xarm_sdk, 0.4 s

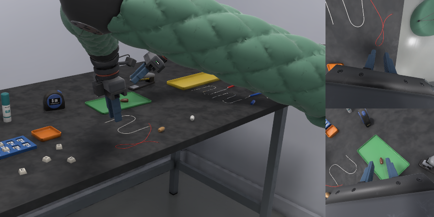R 1055 201 98, 31 63 -71, 90 -43 0, 34. L 754 441 107, -1 -18 -98, -100 4 0, 24. Camera -244 968 573, 77 -53 -36, -56 -83 4
right.set_servo_cartesian([1054.8, 201.1, 97.9, 179.6, -44.9, 64.6])
right.set_gripper_position(261)
left.set_servo_cartesian([754.1, 440.5, 107.3, 179.8, -10.1, -92.4])
left.set_gripper_position(185)

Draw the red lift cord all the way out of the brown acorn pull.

right.set_servo_cartesian([1051.0, 193.2, 115.5, 179.9, -44.8, 64.5])
left.set_servo_cartesian([754.7, 440.8, 107.0, 179.8, -10.1, -92.4])
